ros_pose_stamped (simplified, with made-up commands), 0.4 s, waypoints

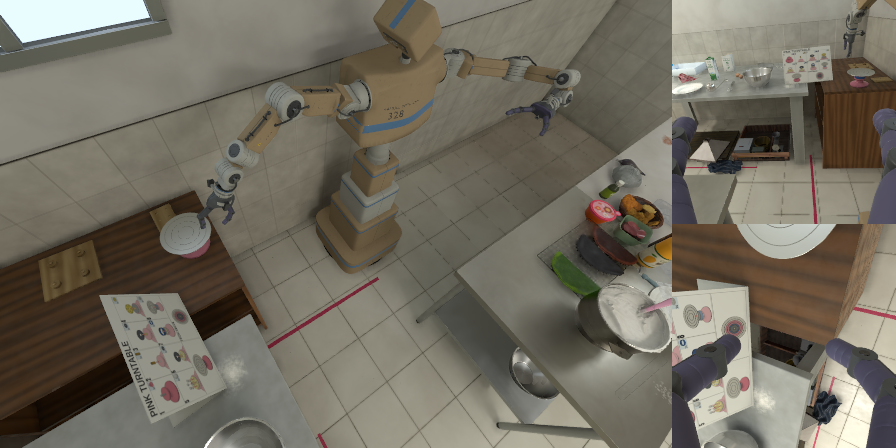R 113 -877 291, 2 -45 -89, -6 89 -45, 63, tips 0 -40 146, 0 39 147. L 435 292 499, 8 -99 -7, -100 -7 -5, 126, tips 0 75 146, 0 -74 147. Base. Camera 783 -886 1235, -40 34 -85, 55 83 7
right_pose: {position: {x: 0.1132, y: -0.8766, z: 0.2907}, orientation: {x: -0.032, y: 0.972, z: -0.233, w: 0.000}}
right_gripper: {position: 0.0627}
right_thumb: {thumb_x: 0.0000, thumb_y: -0.0402, thumb_z: 0.1461}
right_index: {index_x: 0.0000, index_y: 0.0391, index_z: 0.1470}
left_pose: {position: {x: 0.4355, y: 0.2920, z: 0.4993}, orientation: {x: 0.525, y: -0.510, z: 0.511, w: 0.451}}
left_gripper: {position: 0.1261}
left_thumb: {thumb_x: 0.0000, thumb_y: 0.0745, thumb_z: 0.1460}
left_index: {index_x: 0.0000, index_y: -0.0741, index_z: 0.1465}
base: {forward: 0.0000, left: 0.0000, turn_left: 0.000}

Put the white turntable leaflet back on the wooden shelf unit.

right_pose: {position: {x: 0.1788, y: -0.8554, z: 0.3107}, orientation: {x: -0.039, y: 0.983, z: -0.182, w: 0.006}}
right_gripper: {position: 0.0636}
right_thumb: {thumb_x: 0.0000, thumb_y: -0.0398, thumb_z: 0.1462}
right_index: {index_x: 0.0000, index_y: 0.0399, index_z: 0.1465}
left_pose: {position: {x: 0.4351, y: 0.2921, z: 0.4989}, orientation: {x: 0.524, y: -0.510, z: 0.511, w: 0.452}}
